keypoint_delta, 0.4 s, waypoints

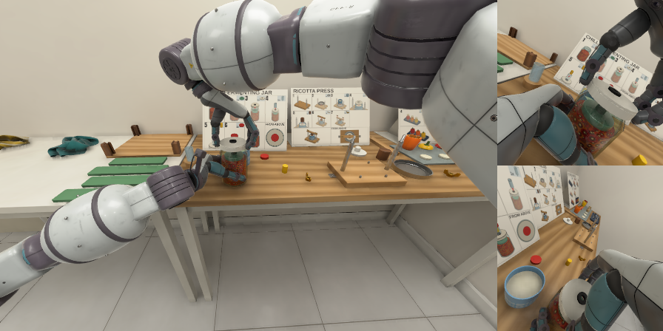R -50 225 506, -2 100 2, 100 2 -1, 81, tips 19 6 153, 30 107 154, 6 108 154. L -57 334 501, 77 47 43, 49 0 -87, 89, tips 23 -2 156, 29 -111 155, 6 -111 155. Camera 380, 0 53 85, 100 0 0

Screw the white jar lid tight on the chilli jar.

R500499502528500541476499460t506517500i499490500m500495499 L501500499492500513507501487t499471500i500525499m500513499
